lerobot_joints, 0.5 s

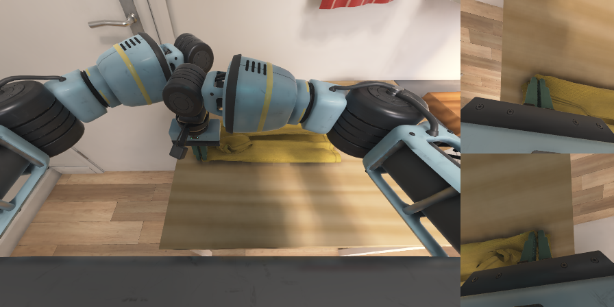R joints 117 0 -87 83 84 -91 83, 478 82 18, 0 2 -100, 0 100 2, 6. L joints 118 16 -85 70 83 -92 -126, 612 84 18, 0 1 -100, 1 -100 -1, 3. Torso joints 316. Base. Head 0 55. Camera 214 0 405, 57 0 -82, 0 -100 0
{"right_j1.pos": 117.4, "right_j2.pos": 0.2, "right_j3.pos": -87.2, "right_j4.pos": 83.5, "right_j5.pos": 84.0, "right_j6.pos": -91.0, "right_j7.pos": 83.0, "right_grip.pos": 6, "left_j1.pos": 117.6, "left_j2.pos": 15.7, "left_j3.pos": -84.7, "left_j4.pos": 70.0, "left_j5.pos": 83.5, "left_j6.pos": -92.0, "left_j7.pos": -125.6, "left_grip.pos": 3, "t1.pos": 315.5, "forward.pos": 0.0, "left.pos": 0.0, "turn_left.pos": 0.0, "pan.pos": 0.0, "tilt.pos": 55.1}

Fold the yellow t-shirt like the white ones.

{"right_j1.pos": 119.0, "right_j2.pos": 5.0, "right_j3.pos": -81.8, "right_j4.pos": 88.9, "right_j5.pos": 86.3, "right_j6.pos": -90.9, "right_j7.pos": 83.5, "right_grip.pos": 0, "left_j1.pos": 122.4, "left_j2.pos": 10.9, "left_j3.pos": -85.1, "left_j4.pos": 66.2, "left_j5.pos": 83.7, "left_j6.pos": -99.3, "left_j7.pos": -124.7, "left_grip.pos": 0, "t1.pos": 315.7, "forward.pos": 0.1, "left.pos": -0.1, "turn_left.pos": 0.0, "pan.pos": 0.0, "tilt.pos": 55.0}
